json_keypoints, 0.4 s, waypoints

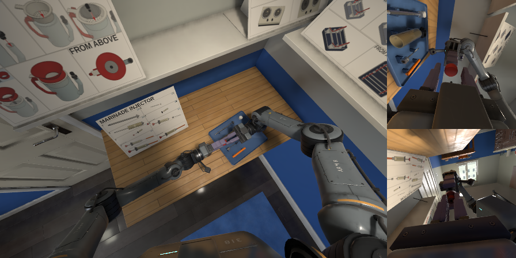R 392 -211 171, -31 95 0, -95 -31 0, 17. L 382 -183 171, 31 -95 0, 0 0 100, 52. Base. Head -9 69. Camera 215 -9 873, 36 -5 -93, -15 -99 0
{"right": {"points": [428.9, -324.6, 171.2, 409.2, -204.9, 170.9, 374.5, -216.2, 171.0]}, "left": {"points": [345.3, -69.1, 171.2, 382.5, -183.1, 207.1, 382.4, -183.2, 135.2]}, "base": [0.0, 0.0, 0.000], "head": [-0.149, 1.202]}

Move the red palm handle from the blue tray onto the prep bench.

{"right": {"points": [428.7, -323.5, 170.8, 406.3, -204.7, 170.6, 377.0, -214.2, 170.7]}, "left": {"points": [347.9, -76.1, 170.7, 385.5, -190.2, 186.2, 385.4, -190.0, 154.2]}, "base": [0.0, 0.2, 0.000], "head": [-0.148, 1.201]}
